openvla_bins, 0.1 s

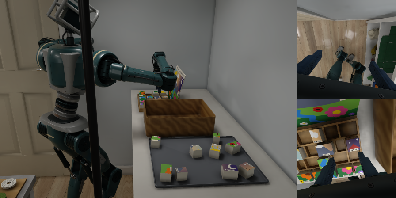R 65 -63 1555, 0 93 36, 11 36 -93, 54. L -418 -206 1770, -1 94 35, 98 7 -17, 110. Base. Camera 630, 1 -94 -35

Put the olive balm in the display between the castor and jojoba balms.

131 132 110 128 127 128 125 128 128 128 128 128 128 255 128 128 128
